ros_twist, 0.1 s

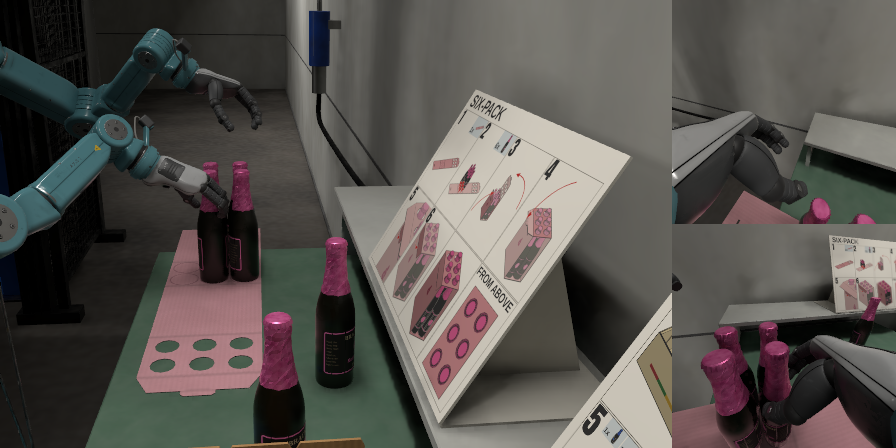R 549 78 157, 35 52 -78, 83 -56 0, 48, tips 15 15 124, 21 78 125, 4 78 126. L 616 203 293, 43 -47 -77, -74 -67 0, 56, tips 15 -11 124, 21 -82 126, 4 -82 126. Base. Camera 646 -1143 540, 11 94 -33, 99 -12 2

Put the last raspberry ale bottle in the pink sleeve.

right_twist: {linear: {x: -0.047, y: -0.074, z: 0.114}, angular: {x: 0.00, y: 0.00, z: 0.00}}
right_gripper: {position: 0.056}
right_thumb: {thumb_x: 0.000, thumb_y: 0.000, thumb_z: 0.000}
right_index: {index_x: 0.000, index_y: 0.000, index_z: 0.000}
right_middle: {middle_x: 0.000, middle_y: 0.000, middle_z: 0.000}
left_twist: {linear: {x: 0.000, y: 0.000, z: 0.000}, angular: {x: 0.00, y: 0.00, z: 0.00}}
left_gripper: {position: 0.056}
left_thumb: {thumb_x: 0.000, thumb_y: 0.000, thumb_z: 0.000}
left_index: {index_x: 0.000, index_y: 0.000, index_z: 0.000}
left_middle: {middle_x: 0.000, middle_y: 0.000, middle_z: 0.000}
cmd_vel: {linear: {x: 0.000, y: 0.000}, angular: {z: 0.00}}
